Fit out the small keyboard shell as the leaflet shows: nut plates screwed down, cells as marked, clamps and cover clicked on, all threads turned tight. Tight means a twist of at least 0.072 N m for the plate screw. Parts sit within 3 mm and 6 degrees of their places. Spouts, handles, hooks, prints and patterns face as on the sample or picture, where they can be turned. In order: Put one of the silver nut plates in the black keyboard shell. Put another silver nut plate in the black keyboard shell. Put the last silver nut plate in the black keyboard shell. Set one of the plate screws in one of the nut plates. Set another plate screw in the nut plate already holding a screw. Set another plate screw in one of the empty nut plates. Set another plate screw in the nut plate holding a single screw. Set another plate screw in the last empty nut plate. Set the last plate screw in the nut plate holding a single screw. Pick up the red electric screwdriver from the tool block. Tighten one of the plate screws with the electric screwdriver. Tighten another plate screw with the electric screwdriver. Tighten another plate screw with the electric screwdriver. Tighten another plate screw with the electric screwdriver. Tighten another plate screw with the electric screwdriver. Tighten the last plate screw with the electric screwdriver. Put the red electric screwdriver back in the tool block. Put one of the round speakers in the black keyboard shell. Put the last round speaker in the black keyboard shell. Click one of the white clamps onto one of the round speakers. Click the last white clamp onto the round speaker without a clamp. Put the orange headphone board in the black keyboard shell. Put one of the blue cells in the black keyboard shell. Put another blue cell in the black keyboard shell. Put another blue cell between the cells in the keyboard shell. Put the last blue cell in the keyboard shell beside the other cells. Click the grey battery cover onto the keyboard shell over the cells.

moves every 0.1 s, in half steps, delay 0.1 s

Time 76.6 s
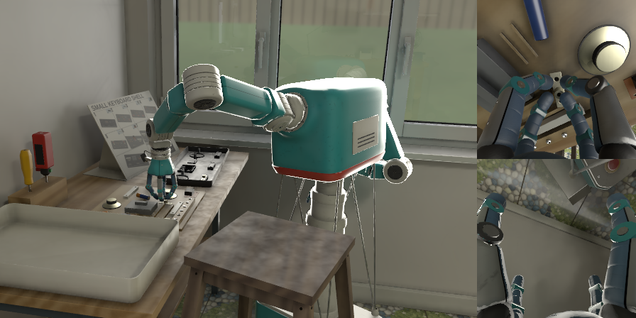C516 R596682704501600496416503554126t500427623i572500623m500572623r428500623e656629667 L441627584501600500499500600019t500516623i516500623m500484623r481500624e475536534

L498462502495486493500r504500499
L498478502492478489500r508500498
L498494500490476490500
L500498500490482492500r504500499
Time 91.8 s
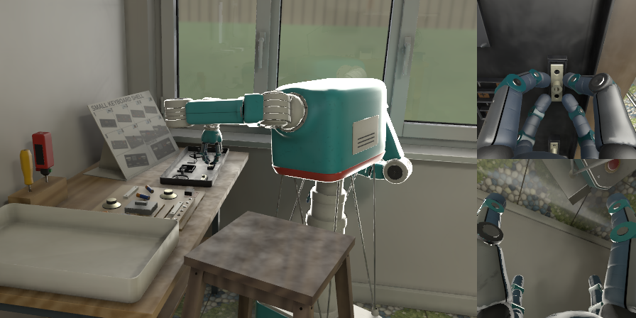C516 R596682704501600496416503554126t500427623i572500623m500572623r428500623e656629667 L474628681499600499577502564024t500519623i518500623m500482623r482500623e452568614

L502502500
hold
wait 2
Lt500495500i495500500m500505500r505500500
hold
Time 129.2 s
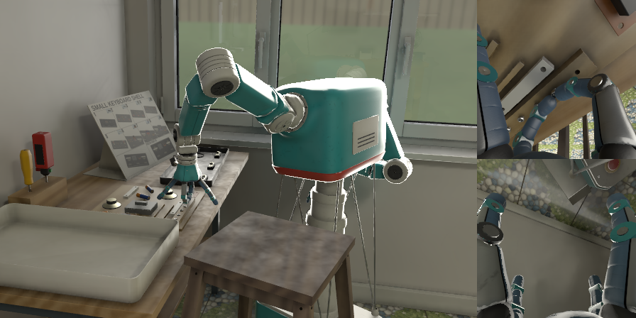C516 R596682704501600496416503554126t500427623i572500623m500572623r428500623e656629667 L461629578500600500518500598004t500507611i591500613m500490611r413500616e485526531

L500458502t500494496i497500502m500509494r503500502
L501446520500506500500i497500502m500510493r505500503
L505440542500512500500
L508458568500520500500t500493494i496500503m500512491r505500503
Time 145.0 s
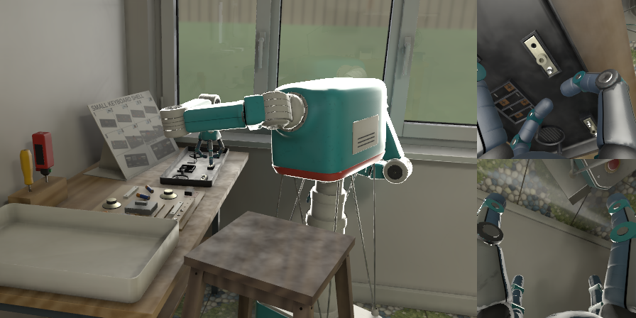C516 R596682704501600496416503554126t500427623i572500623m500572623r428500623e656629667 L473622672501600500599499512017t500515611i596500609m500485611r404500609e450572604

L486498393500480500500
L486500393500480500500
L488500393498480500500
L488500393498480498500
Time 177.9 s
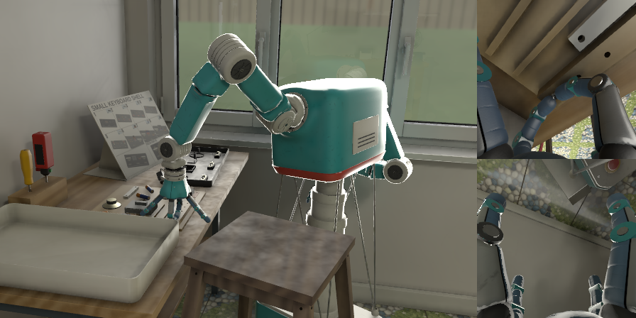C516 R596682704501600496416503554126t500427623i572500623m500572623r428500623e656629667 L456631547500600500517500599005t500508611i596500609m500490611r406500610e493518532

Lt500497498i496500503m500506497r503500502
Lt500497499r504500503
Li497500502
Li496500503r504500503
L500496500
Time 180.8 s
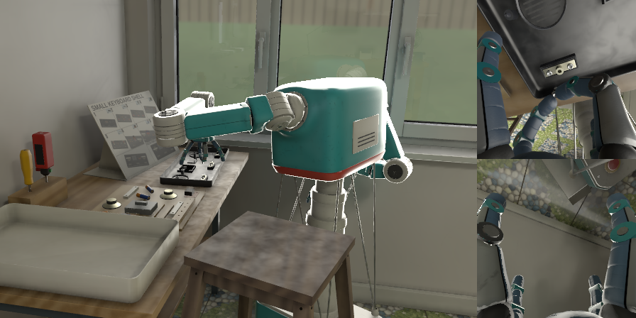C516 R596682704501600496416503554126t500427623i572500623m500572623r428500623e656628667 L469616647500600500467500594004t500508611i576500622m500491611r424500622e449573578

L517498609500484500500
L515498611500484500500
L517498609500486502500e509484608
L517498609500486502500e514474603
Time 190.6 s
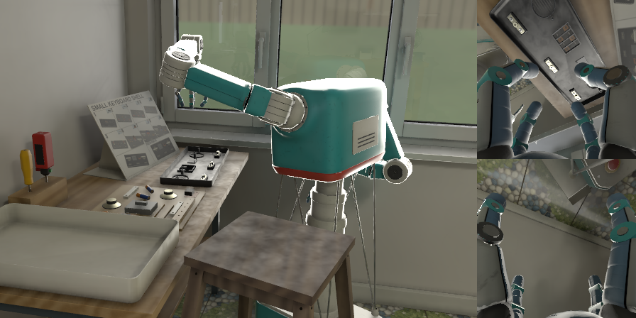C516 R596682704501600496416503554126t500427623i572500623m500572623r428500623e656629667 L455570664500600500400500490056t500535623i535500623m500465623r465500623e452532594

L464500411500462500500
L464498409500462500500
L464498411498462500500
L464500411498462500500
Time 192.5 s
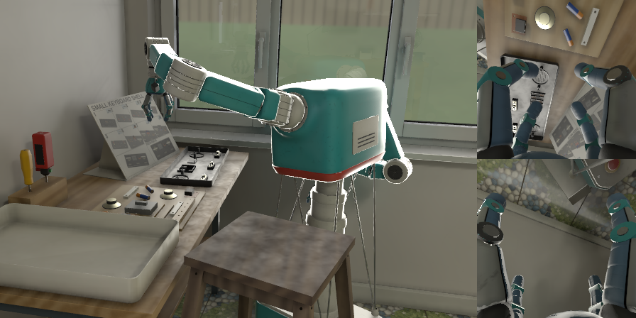C516 R596682704501600496416503554126t500427623i572500623m500572623r428500623e656629667 L435571614500600500434500425056t500535623i535500623m500465623r465500623e463533550

L503496495 B488500537
L505496493 B484501549
R498498500 B481501560
B478501572
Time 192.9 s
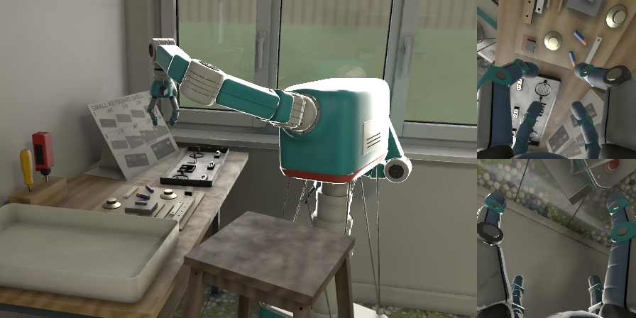C516 R593682701502600496410503544126t500427623i572500623m500572623r428500623e657629672 L444571592500600500443500418056t500535623i535500623m500465623r465500623e480533532

L502496498 B476502581
R500498498 B475503587
L500498498 B475503595
B476504597
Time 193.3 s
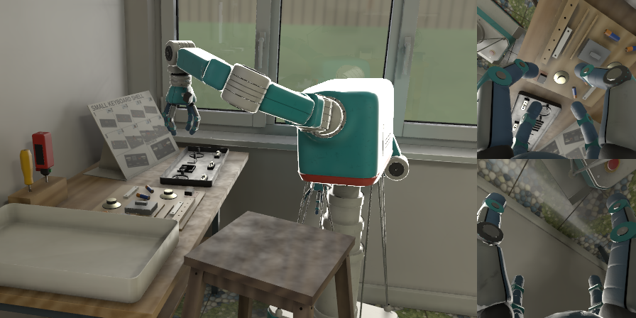C516 R590682697502600497404503529126t500427623i572500623m500572623r428500623e658629677 L461571566500600500457500410056t500535623i535500623m500465623r465500623e501533515

B477505594
B479506587
B482507576
B485508562
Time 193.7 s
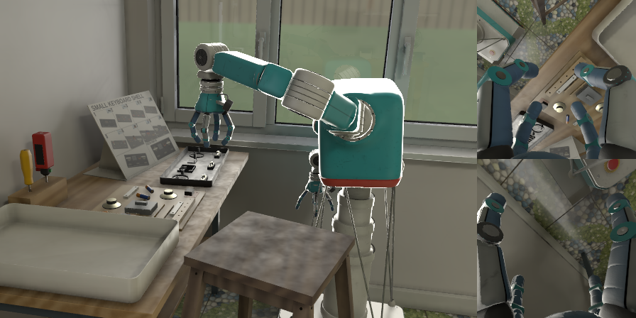C516 R583682692503600497400503508126t500427623i572500623m500572623r428500623e654629688 L486571536500600500477500403056t500535623i535500623m500465623r465500623e541533493

B489509547
L498498502 B494509530
R500498502 B503510516
L496498503 B517510505
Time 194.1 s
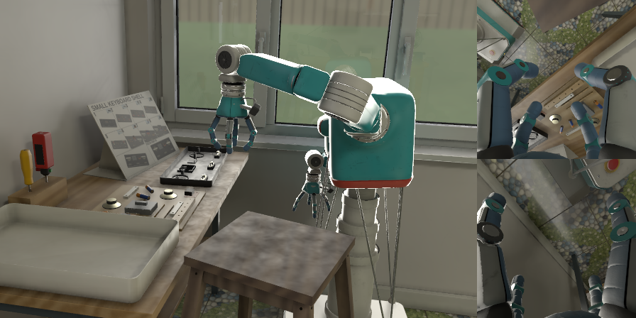C516 R580682690503600498400503500126t500427623i572500623m500572623r428500623e651629691 L495571527500600500485500401056t500535623i535500623m500465623r465500623e553533489

L494500501 B532509491
R498500500 B543507476
B552506473
B558504470
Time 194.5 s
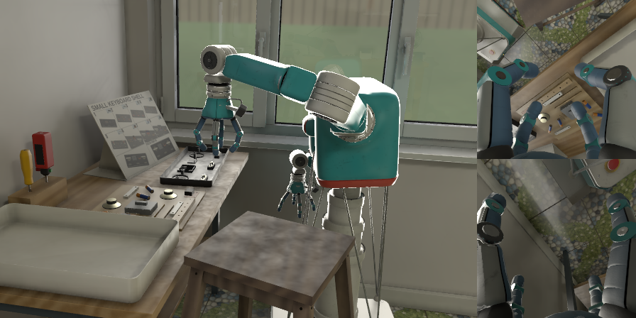C516 R559682690503600498400503496126t500427623i572500623m500572623r428500623e630629695 L480571524500600500489500401056t500535623i535500623m500465623r465500623e540533488

R500498500 L498498500 B558503469
B556502472
B549501475
B537501478
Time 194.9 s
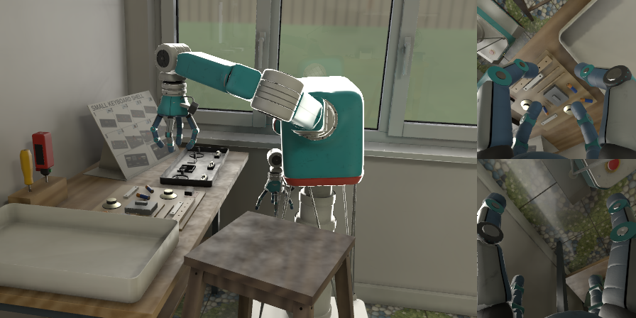C516 R538682694503600497400503499126t500427623i572500623m500572623r428500623e609629696 L453571530500600500486500401056t500535623i535500623m500465623r465500623e512533492

B524500483
L508496499 B510500484
B503499484
B502499480
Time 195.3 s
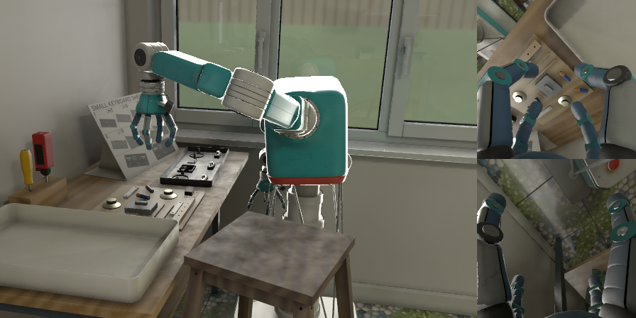C516 R535682695503600497400503503126t500427623i572500623m500572623r428500623e605629695 L444571534500600500482500402056t500535623i535500623m500465623r465500623e501533494

L498498500 B503498470
B505498459
B506497449
L498498502 B507496440
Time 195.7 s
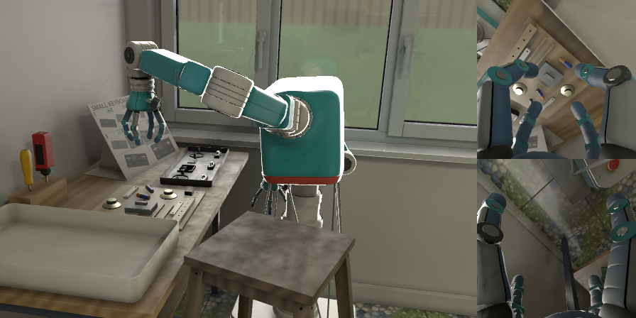C516 R539682697503600497401503511126t500427623i572500623m500572623r428500623e608629691 L435571545500600500474500403056t500535623i535500623m500465623r465500623e491533499

R502498502 B508495432
B509494429
B510493426
B511492426
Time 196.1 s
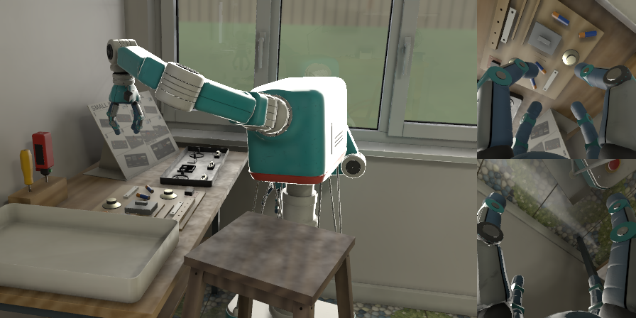C516 R550682700502600497405503532126t500427623i572500623m500572623r428500623e617629681 L416571573500600500455500411056t500535623i535500623m500465623r465500623e463533515

L500498502 B511491428
B510489431
B510487435
B510486438
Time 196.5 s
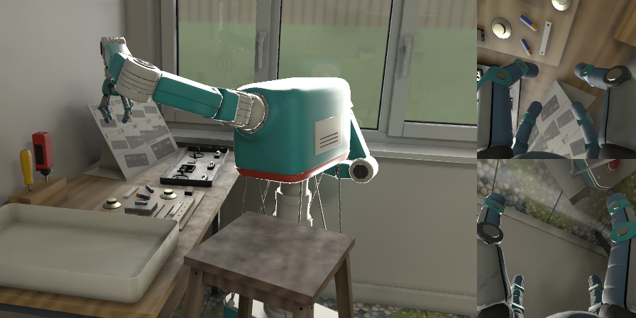C516 R562682700501600496415503553126t500427623i572500623m500572623r428500623e622629666 L403571608500600500435500424056t500535623i535500623m500465623r465500623e434533541

B510484443
B510483450
B509482460
B508481472
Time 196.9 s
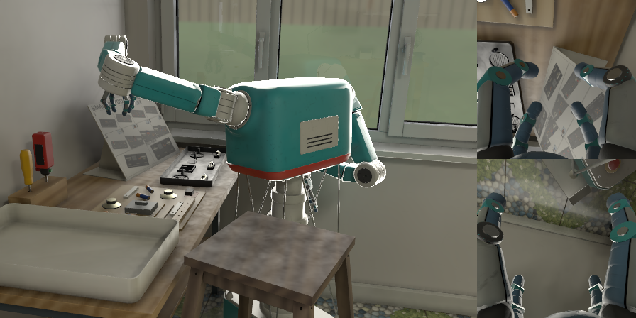C516 R572682699500600496427503568126t500427623i572500623m500572623r428500623e625629653 L398571638500600500422500438056t500535623i535500623m500465623r465500623e416533567

B506480482
R498498500 L502498498 B504479492
hold
hold
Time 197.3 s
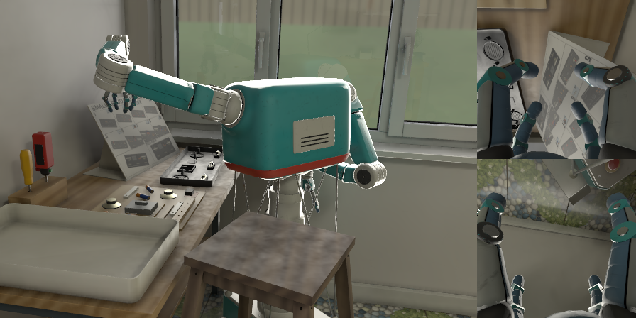C516 R573682699500600496430503572126t500427623i572500623m500572623r428500623e624629649 L397571647500600500419500442056t500535623i535500623m500465623r465500623e410533578

L500496498
hold
hold
hold
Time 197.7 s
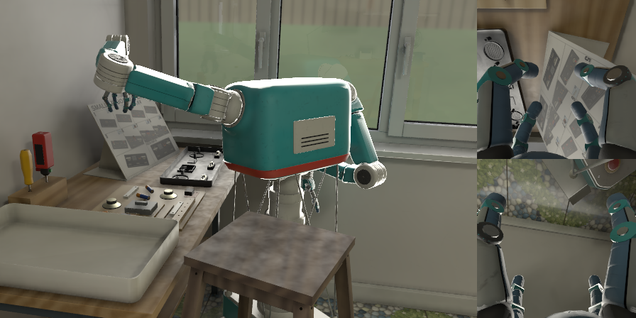C516 R573682699500600496430503572126t500427623i572500623m500572623r428500623e624629649 L397571647500600500419500442056t500535623i535500623m500465623r465500623e410533578

hold
L492484487500496500500 B500500500
L481472471500490500500
L466478445500482500500
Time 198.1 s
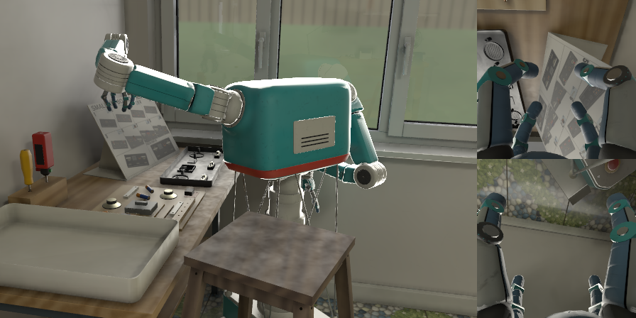C516 R573682699500600496430503572126t500427623i572500623m500572623r428500623e624629649 L395569645500600500420500440056t500535623i535500623m500465623r465500623e410533578

L453494425500474500500
L445502416500470500500
L443502415500470500500
L443502415500470500500
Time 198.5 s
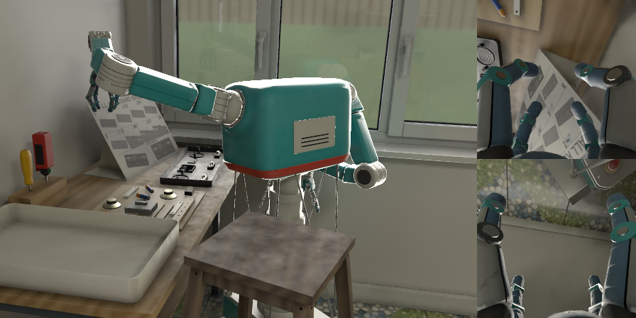C516 R573682699500600496430503572126t500427623i572500623m500572623r428500623e624629649 L385568629500600500433500426056t500535623i535500623m500465623r465500623e414533568

L444502412500470500500
L444502412500470500500
L443502415498470500500
L443502415498470502500
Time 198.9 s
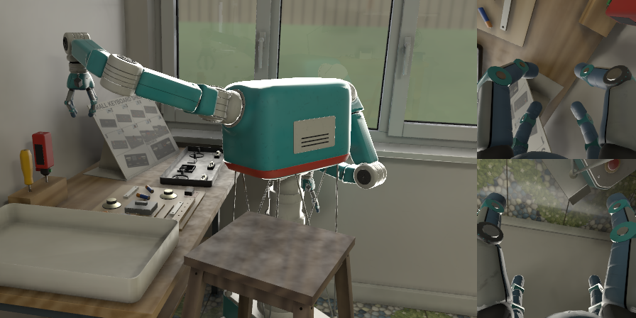C516 R573682699500600496430503572126t500427623i572500623m500572623r428500623e624629649 L373569610501600501452501413056t500535623i535500623m500465623r465500623e419533560

L443502415500470502500
L445502418500470500500
L451502425498472500500
L462500442498480500500
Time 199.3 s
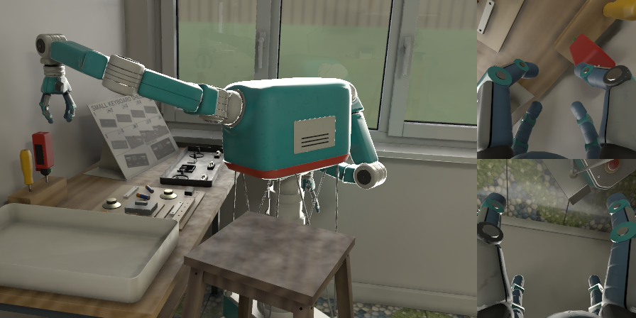C516 R573682699500600496430503572126t500427623i572500623m500572623r428500623e624629649 L361570592500600500472501404056t500535623i535500623m500465623r465500623e421533557

L475500460500486500500
L488500480
hold
L500496500
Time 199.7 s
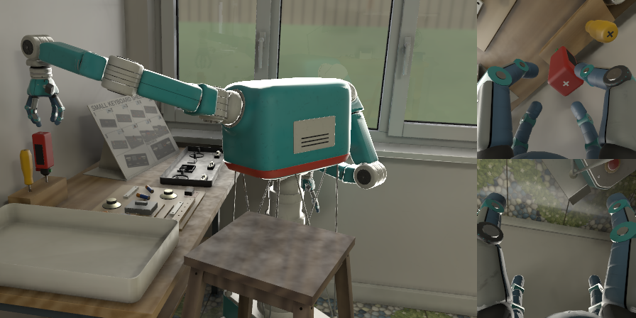C516 R573682699500600496430503572126t500427623i572500623m500572623r428500623e624629649 L356570585500600500481500402056t500535623i535500623m500465623r465500623e420533558

hold
L498500500
L487516504
L475534506498500502500
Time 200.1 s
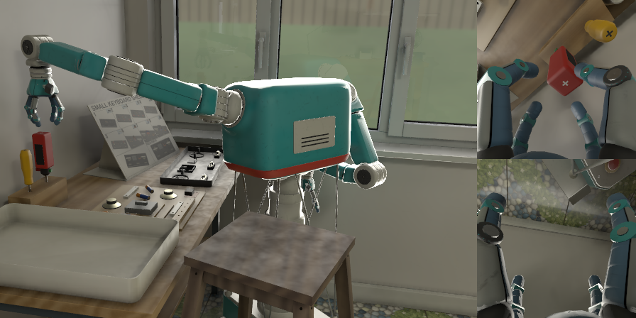C516 R573682699500600496430503572126t500427623i572500623m500572623r428500623e624629649 L355571585500600500481500402056t500535623i535500623m500465623r465500623e420533558

L477548506
L487556504
L496562501
L500562500
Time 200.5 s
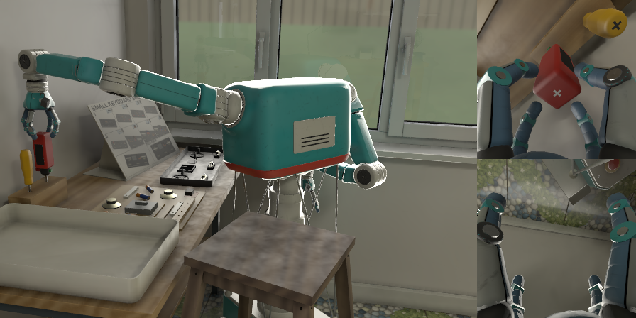C516 R573682699500600496430503572126t500427623i572500623m500572623r428500623e624629649 L351582586499600499481499402056t500535623i535500623m500465623r465500623e418534561

L502552498
L502540498
L500520498
hold
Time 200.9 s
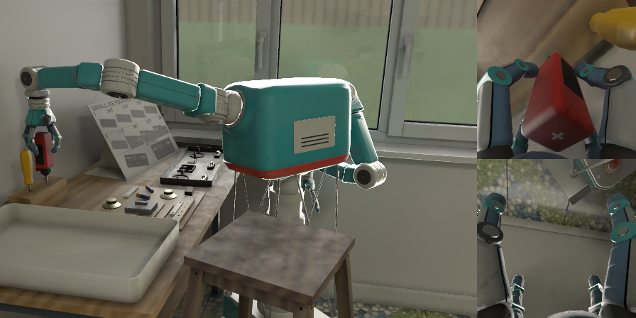C516 R573682699500600496430503572126t500427623i572500623m500572623r428500623e624629649 L351593586499600499481499402056t500535623i535500623m500465623r465500623e418535560

hold
hold
Lt500495500i496500500m500505500r504500500
hold
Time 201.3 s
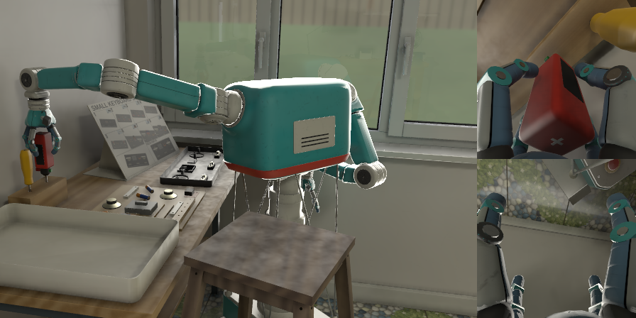C516 R573682699500600496430503572126t500427623i572500623m500572623r428500623e624629649 L351593586499600499481499402054t500534623i534500623m500466623r466500623e418535560

Lt500495500i496500500m500505500r504500500
Lt500495500i496500500m500505500r504500500
Lt500495500i496500500m500505500r504500500
Lt500495500i496500500m500505500r504500500
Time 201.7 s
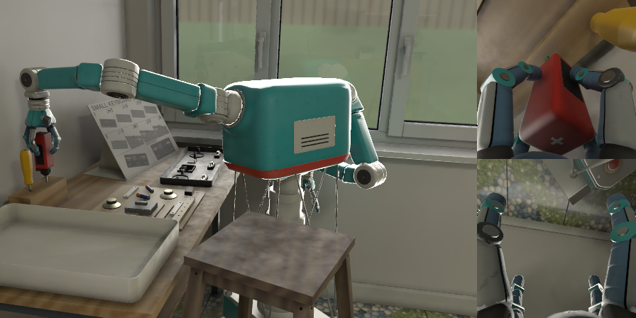C516 R573682699500600496430503572126t500427623i572500623m500572623r428500623e624629649 L351593586499600499481499402043t500528623i530500623m500472623r470500623e418535560

Lt500495500i496500500m500502500r504500500
Lt500500499i496500500m500499500r504500500
Lt500501499i501500500r504500500
Lt500497499i499500500m500503499r501500500
Lt500482493i477500490m500524489r522500490
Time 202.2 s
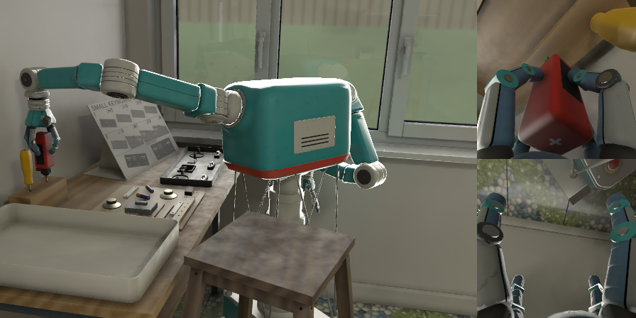C516 R573682699500600496430503572126t500427623i572500623m500572623r428500623e624629649 L351593586499600499481499402041t500527623i528500623m500472623r475500623e418535560

Lt500469482i459500473m500541472r538500473
Lt500469480i458500470m500542470r540500470
Lt500472483i463500475m500538475r536500475
Lt500473484i463500476r535500476
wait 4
L500496502
hold
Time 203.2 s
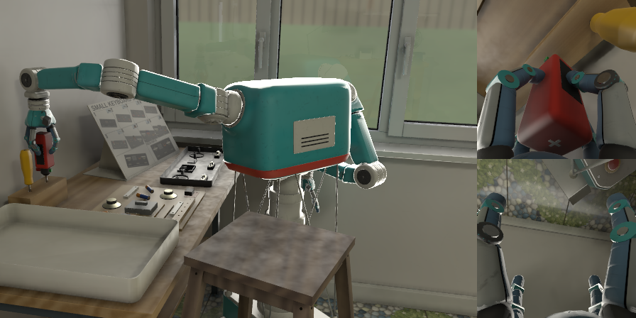C516 R573682699500600496430503572126t500427623i572500623m500572623r428500623e624629649 L351593586499600499481499402035t500523622i525500622m500475622r477500622e418535560

hold
hold
L502484500
L502470500
L500450500502500500500
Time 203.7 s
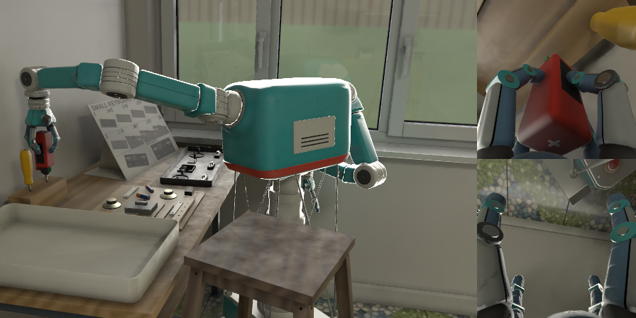C516 R573682699500600496430503572126t500427623i572500623m500572623r428500623e624629649 L351592586499600499481499402035t500523622i525500622m500475622r477500622e418535560

L500436500t500471482i461500473m500540473r537500474
L500422502t500468479i458500468m500543468r541500469
L500420502t500465475i455500462m500546462r543500463
L500434500t500464473i454500459m500547459r544500460
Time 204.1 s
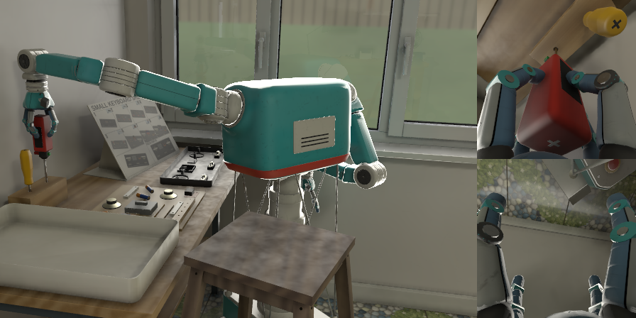C516 R573682699500600496430503572126t500427623i572500623m500572623r428500623e624629649 L351576587500600500481500402035t500523622i525500622m500475622r477500622e417534562

L502452500
L502472500i454500460
hold
hold
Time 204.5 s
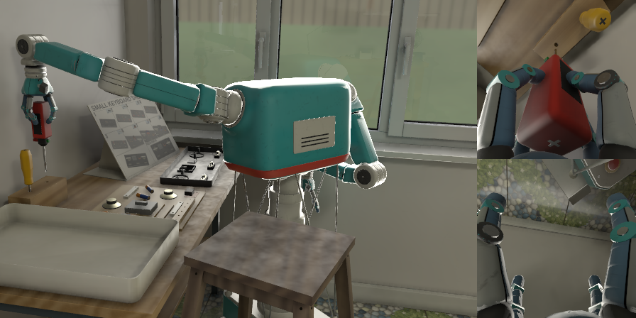C516 R573682699500600496430503572126t500427623i572500623m500572623r428500623e624629649 L351570587500600500481500402035t500523622i525500622m500475622r477500622e417534563

hold
hold
hold
hold
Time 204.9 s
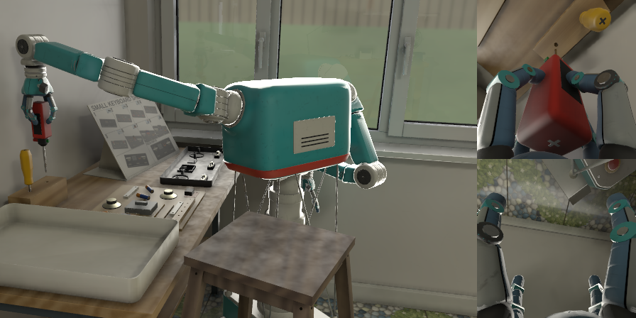C516 R573682699500600496430503572126t500427623i572500623m500572623r428500623e624629649 L351570587500600500481500402035t500523622i525500622m500475622r477500622e417534563

hold
L518498509500510500500
L536500522500522500500
L557500535500532500500
